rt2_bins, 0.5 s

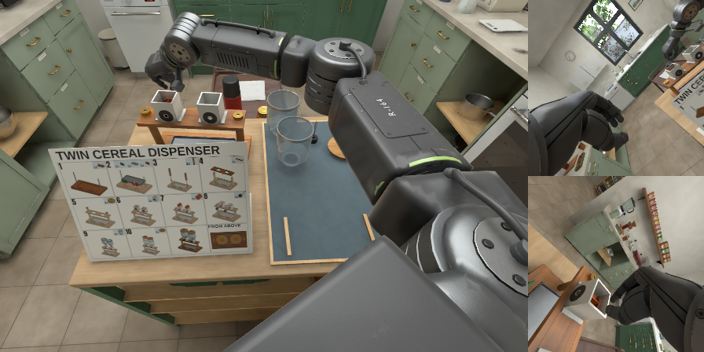R 736 -137 278, 37 -18 -91, 70 70 15, 0, tips 13 30 104, 14 49 105, 6 37 62, -8 34 55, -18 33 50. L 572 331 455, 36 -11 -93, -79 50 -36, 16, tips 13 -25 105, 20 -53 105, 5 -54 106, -8 -34 55, -18 -33 50. Base. Head -33 52. Camera 118 -39 633, 52 -33 -79, -54 -84 0

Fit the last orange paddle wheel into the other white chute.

0 90 114 131 181 158 106 238 128 128 128 128 128 128 128 128 128 128 128 128 128 128 128 128 128 128 128 128 128 202 128 128 128 128 128 128 128 128 128 128 128 128 128 128 128 128 128 128 128 128
